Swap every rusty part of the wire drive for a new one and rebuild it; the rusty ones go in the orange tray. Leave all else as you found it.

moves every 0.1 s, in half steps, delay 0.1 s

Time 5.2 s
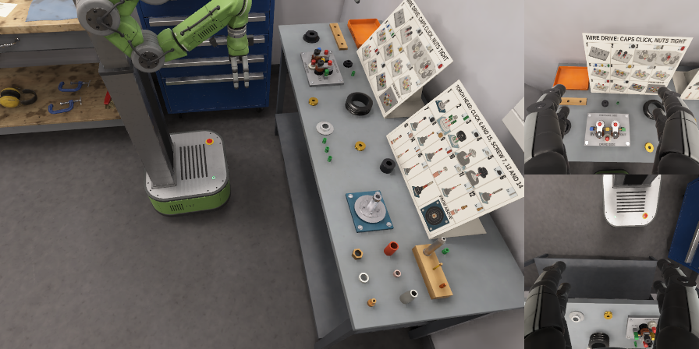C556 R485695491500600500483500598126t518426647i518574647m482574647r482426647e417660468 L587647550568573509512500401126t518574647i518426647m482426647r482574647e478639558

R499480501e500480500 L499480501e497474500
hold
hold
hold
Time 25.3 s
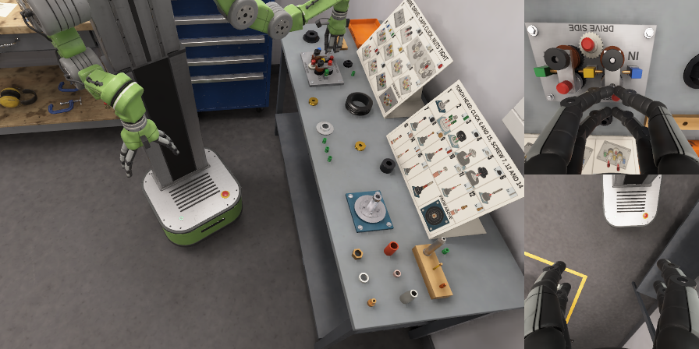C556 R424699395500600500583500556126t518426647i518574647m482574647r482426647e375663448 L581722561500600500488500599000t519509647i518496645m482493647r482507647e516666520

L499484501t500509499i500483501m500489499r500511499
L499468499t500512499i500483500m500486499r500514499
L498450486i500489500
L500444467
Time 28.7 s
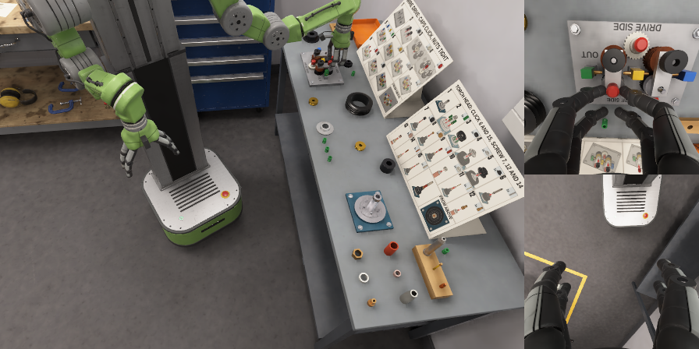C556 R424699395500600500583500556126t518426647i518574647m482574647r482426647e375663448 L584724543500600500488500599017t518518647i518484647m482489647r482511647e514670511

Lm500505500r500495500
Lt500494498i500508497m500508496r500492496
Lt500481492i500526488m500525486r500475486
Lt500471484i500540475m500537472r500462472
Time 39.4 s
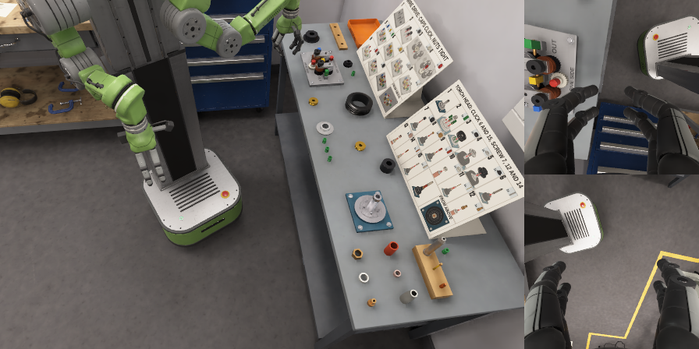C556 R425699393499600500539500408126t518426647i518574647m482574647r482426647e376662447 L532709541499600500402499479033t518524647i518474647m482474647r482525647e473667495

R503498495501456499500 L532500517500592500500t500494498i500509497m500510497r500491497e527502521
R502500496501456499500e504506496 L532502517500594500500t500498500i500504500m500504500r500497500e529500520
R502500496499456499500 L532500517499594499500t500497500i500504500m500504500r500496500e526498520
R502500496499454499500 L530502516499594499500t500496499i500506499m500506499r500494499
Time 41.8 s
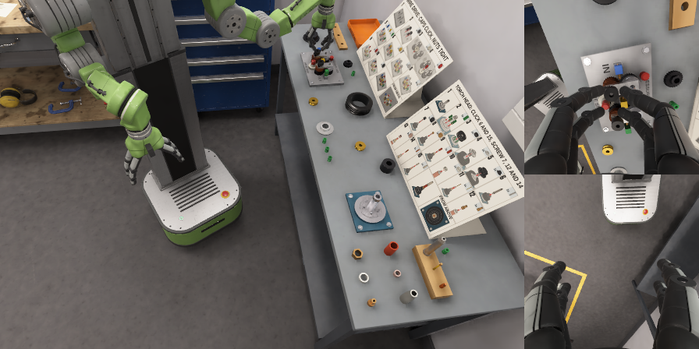C556 R428699389500600500583500555126t518426647i518574647m482574647r482426647e379656444 L566716559500600500600500492020t518518647i518482647m482482647r482518646e505672516

hold
hold
L499510499
L497522497497498500500
L496528498
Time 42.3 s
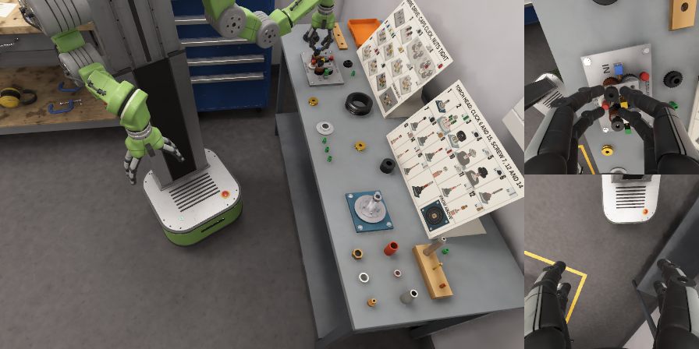C556 R428699389500600500584500555126t518426647i518574647m482574647r482426647e379656444 L566716559500600500600500492020t518518647i518482647m482482647r482518646e505672516

L497524500
L499518501501500499500
L499514499
hold
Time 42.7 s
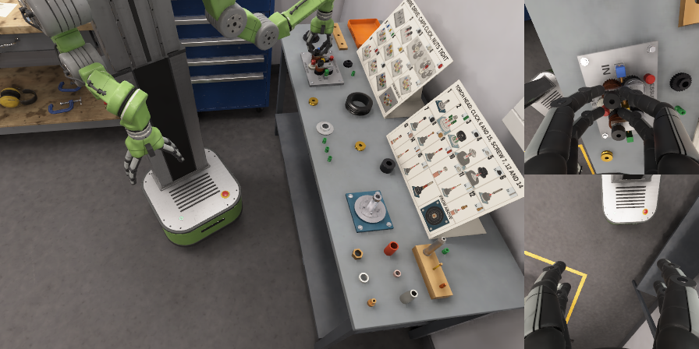C556 R428699389500600500584500555126t518426647i518574647m482574647r482426647e379656444 L566722559500600499600500493020t518518647i518482647m482482647r482518646e504674516

hold
hold
Lt500497500i500504500m500503500r500498500
Lt500495500i500506500m500505500r500495500
hold
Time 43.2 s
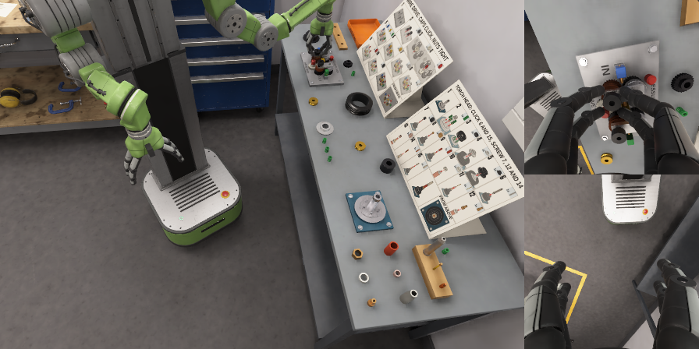C556 R428699389500600500584500555126t518426647i518574647m482574647r482426647e379656444 L566723559500600500600500493019t518518647i518483647m482483647r482518646e504675516

Lt500495500i500506500m500505500r500495500
Lt500495500i500506500m500505500r500495500
Lt500495500i500506500m500505500r500495500
Lt501500500i500506500m500505500r500495500
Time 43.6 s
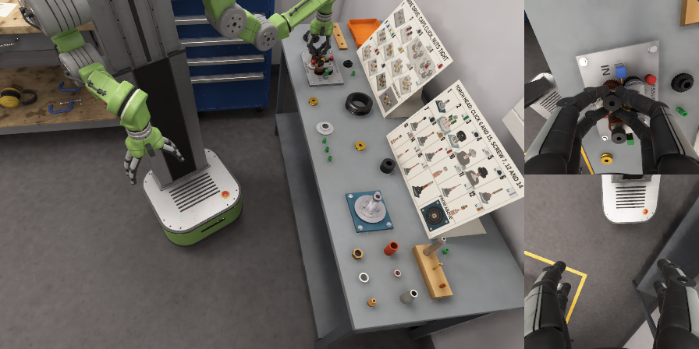C556 R428699389500600500584500555126t518426647i518574647m482574647r482426647e379656444 L566723559500600500600500493006t518512647i518490647m482488647r482512647e504675516

L497500500i500502499m500505500r500495500
Lm500505500r500495500
Lt500488495i500517492m500514493r500486493
R499500499500498500500 Lt499480491i500526485m500523486r500476486
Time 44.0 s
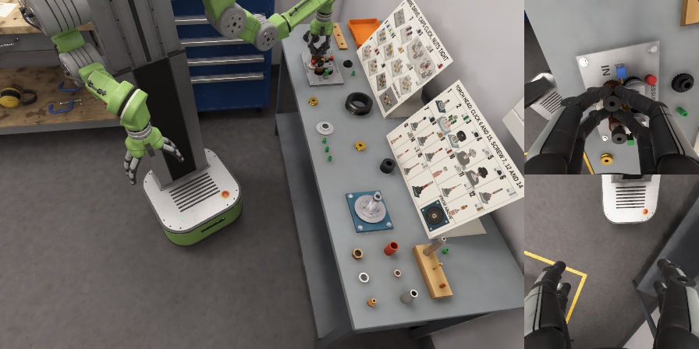C556 R428699389500600500584500555126t518426647i518574647m482574647r482426647e379656444 L566723559500600500600500493003t519512647i518493647m482493647r482508647e504675516

L500498500m500522486
Lt500482490i500528482m500525483r500473482
Lt500479488i500533478m500529480r500469479
Lt500478486i500535475m500531477r500467476
Lt500477485i500536473m500533475r500465474
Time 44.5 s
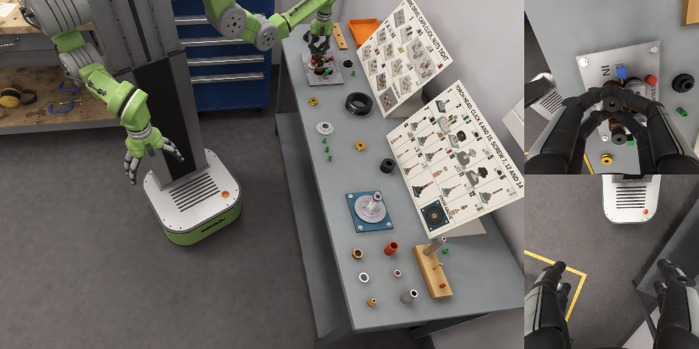C556 R428699389500600500583500556126t518426647i518574647m482574647r482426647e379656444 L566723559500600500600500493000t519505645i518495646m482496645r482506646e504675516

Lt500474482i500540468m500537471r500462470
Lt499474482i500541466m500536470r500461468
R497500500 Lm500537469r500460467
L499496499500474500500t499473481i500543464m500537469r500459466
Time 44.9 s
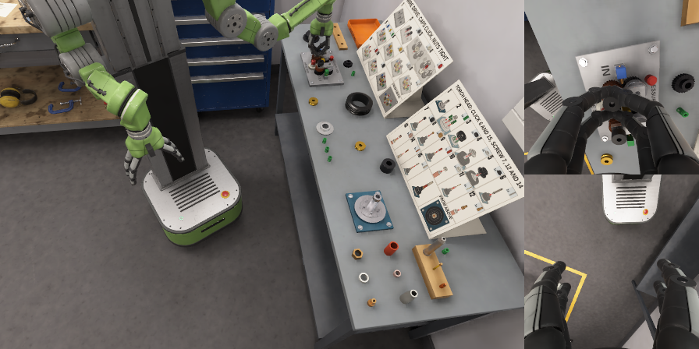C556 R428699389500600500583500556126t518426647i518574647m482574647r482426647e379656444 L566723559500600500600500493000t519502643i518497645m482498643r482505645e504675516

L499496499500428500500t499473481i500543463m500538468r500459465
L499496499500394500500t499473480i500544461m500539467r500458464
L499496499500382500500i500545460m500539466
L497496500500380500500
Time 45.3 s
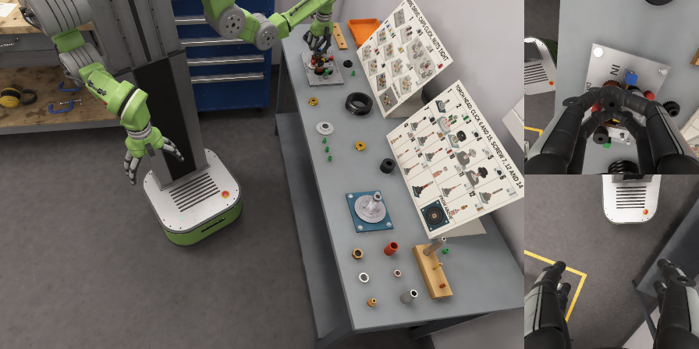C556 R428699389500600500583500556126t518426647i518574647m482574647r482426647e379656444 L566723559500600500589500546000t519501643i518497646m482498643r482504645e504674516

L497496500500380500500
L497496500500380500500t499475482
L497496500499380501500
L497496500499380501500r500458463
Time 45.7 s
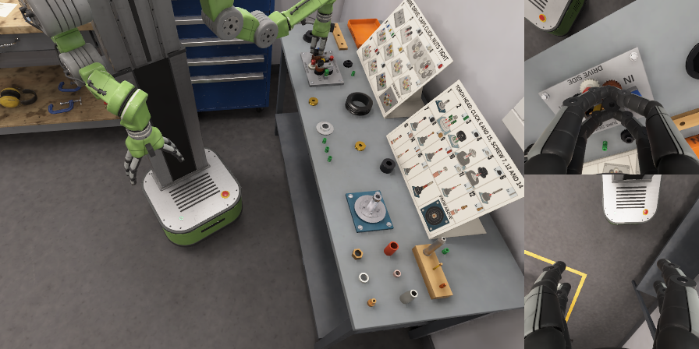C556 R428699389500600500583500556126t518426647i518574647m482574647r482426647e379656444 L566723559500600500521500598000t519501642i518495647m482498643r482505645e504671515

L497496500500380500500
L497496500500380500500i500546458e499494499
L499496499500380500500
L499496499500380500500
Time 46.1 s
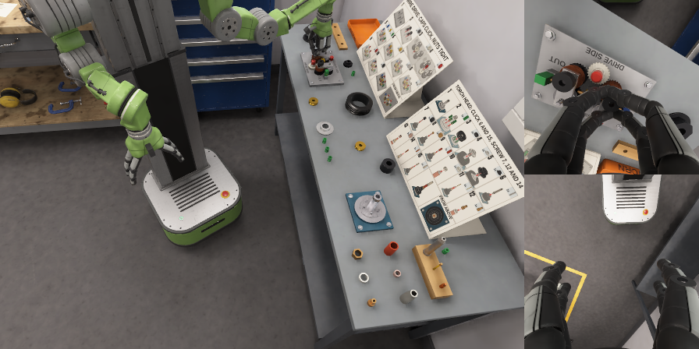C556 R428700389500600500583500556126t518426647i518574647m482574647r482426647e379656444 L566723559500600499438500578000t519500642i518494647m482498643r482505645e503669515

L499496499500380500500
L497496500500382500500
L497496500500382500500
L499496499500380500500
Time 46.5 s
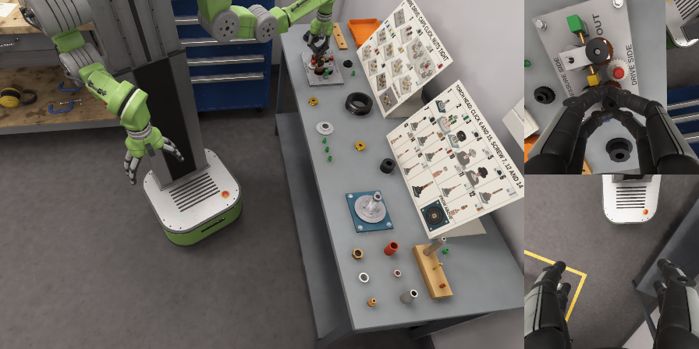C556 R428699389500600500583500556126t518426647i518574647m482574647r482426647e379656444 L566723559500600500400500503000t519500642i518494648m482499643r482505645e503666515

L499496499500380500500e500490500
L499496499500380500500
L499496499500380500500
L499496499500380500500
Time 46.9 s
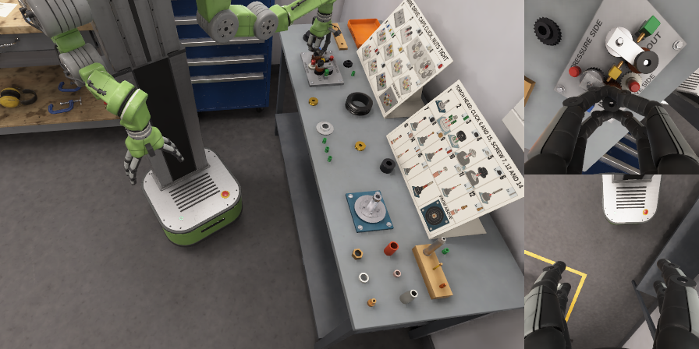C556 R428699389500600500583500556126t518426647i518574647m482574647r482426647e379656444 L566723559500600500434500425000t519500642i518494648m482498643r482505645e503663515

L499496499500380500500
L499496499500380500500
L497496500500380500500e500488500
L497496500500382500500t499478485i500544462m500536471r500461468
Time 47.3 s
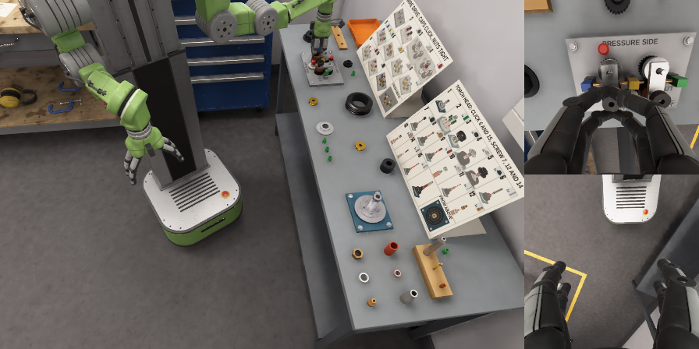C556 R428699389500600500583500556126t518426647i518574647m482574647r482426647e379656444 L566723559500600499516499401000t519500642i518494648m482499643r482504645e503659515

L499496499500382500500t499491495i500527481m500519487r500477485
L499496499500406500500t499507503i500502496m500497501r500500499
L497496500500452500500t499513505i500492499m500488503r500509502
Lm500488503r500510502
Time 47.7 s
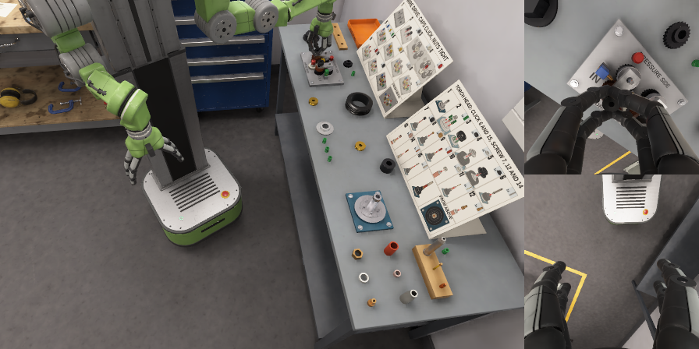C556 R428699389500600500583500556126t518426647i518574647m482574647r482426647e379656444 L566723559500600499578499438000t519503643i518495646m482497644r482504644e503656515

L499496499t500511503i500490501m500487503r500512502
L499500499500528500500t500505501i500495501r500507501
L499500499500574500500t500501500i500499500m500498500r500502500
L497498500500606500500m500501500r500499500e500522500
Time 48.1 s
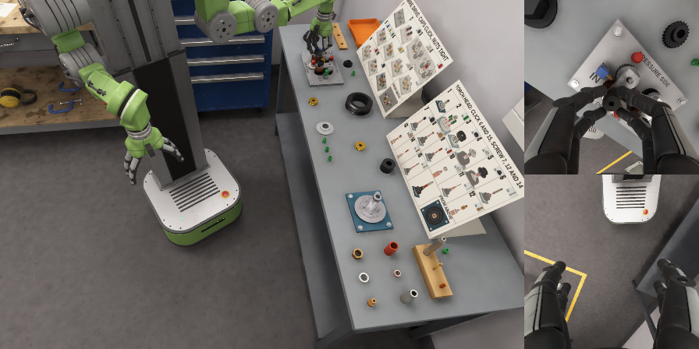C556 R428699389500600500583500556126t518426647i518574647m482574647r482426647e379656444 L566723559500600499570499429014t518515647i518485646m482484647r482516647e503656515

L497498500501618499500
L499500499501620499500
L499498499500620500500
L497498500500620500500
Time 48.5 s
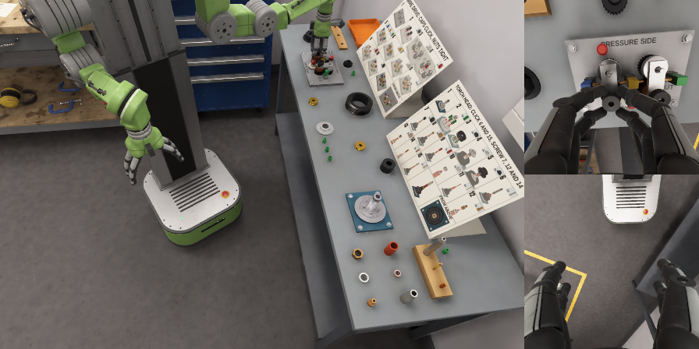C556 R428699389500600500583500556126t518426647i518574647m482574647r482426647e379657444 L566723559500600500491500400013t518514647i518486646m482486647r482514647e503660515

L497498500500620500500
L497498500500620500500
L500498500499618499500
L499500499500618500500
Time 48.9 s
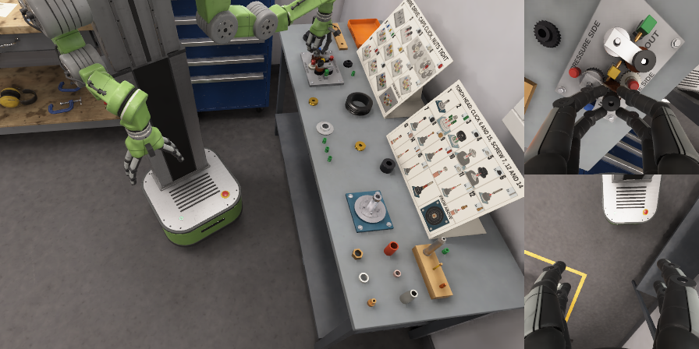C556 R428699389500600500583500556126t518426647i518574647m482574647r482426647e379657444 L566723559500600500418500443013t518514647i518486646m482486646r482514647e503663515

L499498499500620500500
L500498500500620500500
Re500498500 L499498501500620500500e501520501
L497500500499618499500
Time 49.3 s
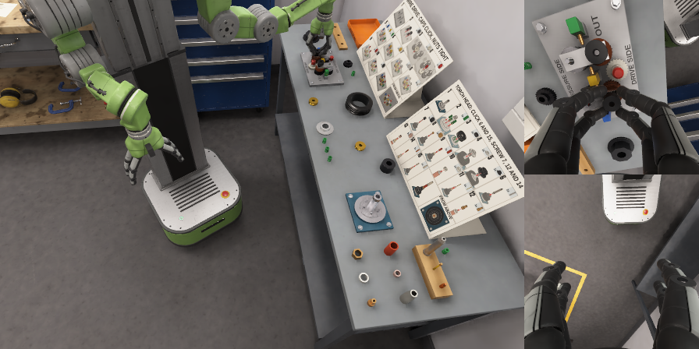C556 R428699389500600500583500556126t518426647i518574647m482574647r482426647e379657444 L566723559500600500404500527013t518514647i518486646m482486646r482514647e503665515

L497498500499620499500
L497498500501620499500
L499498499501618499500
L499498499500618500500
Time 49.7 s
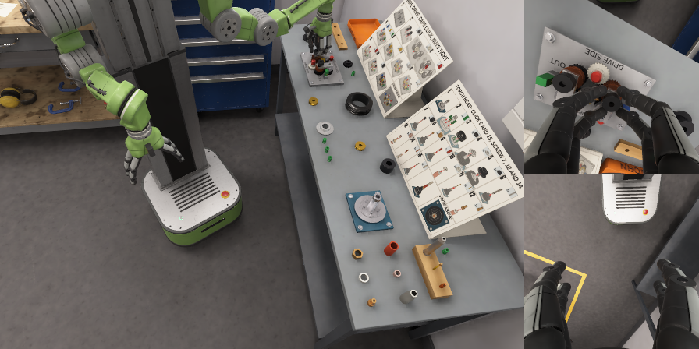C556 R428699389500600500583500556126t518426647i518574647m482574647r482426647e379657444 L566723559500600500459500591013t518514647i518486646m482486646r482514647e503669515

L499498499500620500500
L499498499501620499500
L497500500501620499500
L497498500500618500500
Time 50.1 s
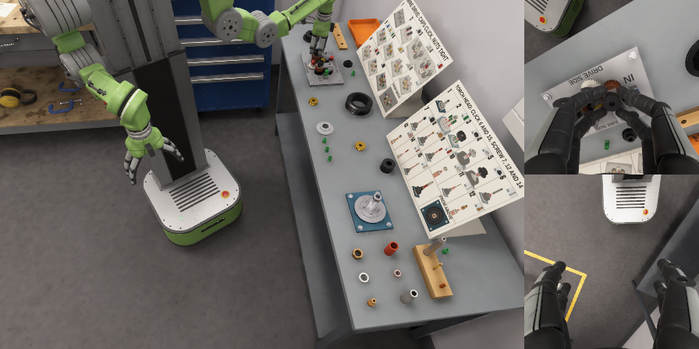C556 R428699389500600500583500556126t518426647i518574647m482574647r482426647e379657444 L566723559500600500544500590013t518514647i518486646m482486646r482514647e504671515

L497498500500618500500
L500498500500620500500t500495500i500505500m500505500r500495500
L499498499500620500500
L497498500500594500500t500495500m500505500r500495500
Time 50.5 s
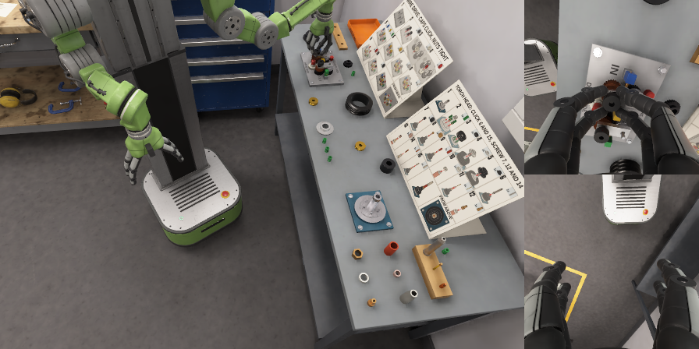C556 R428699389500600500583500556126t518426647i518574647m482574647r482426647e379657444 L566723559500600500597501524009t518512647i518487647m482488647r482512647e504673516

L497498500500546497500t500495500i500505500m500505500r500495500
Lt500495500i500505500m500505500r500495500
L499500499500500500500i500505500m500505500r500495500
Lt500494497i500509496m500510496r500490496
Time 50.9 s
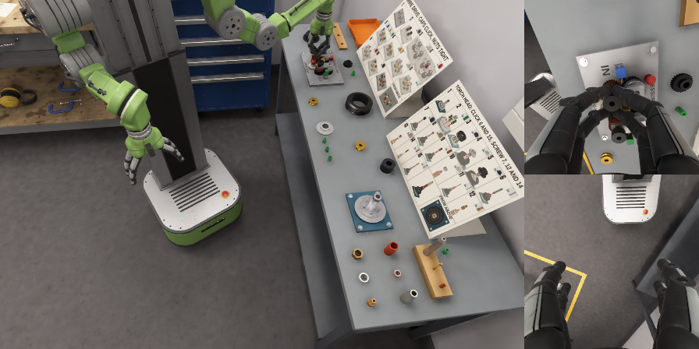C556 R428699389500600500583500556126t518426647i518574647m482574647r482426647e379657444 L566723559500600500600500493000t518507647i518492647m482493647r482508647e504674516

L499500499500500500500t500481488i500528482m500528482r500472482
L497500500500474500500t500471480i500540469m500540468r500460468
L497498500500428500500t500477485i500533476m500533476r500466475
L499496499500394500500t500482490i500527483m500526483r500471482
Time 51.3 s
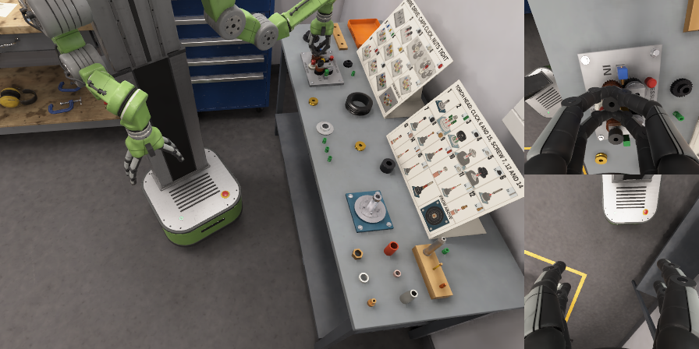C556 R428699389500600500583500556126t518426647i518574647m482574647r482426647e379657444 L566723559500600500600500507000t519502644i518496645m482498644r482504645e504674516

Re500498500 L499496499500382500500t499486492i500522487m500521488r500477486e500496500
L497496500500380500500
L497496500500380500500t499487493i500521488m500519489r500478487
L497496500500380500500t499488494i500519489m500518490r500479488
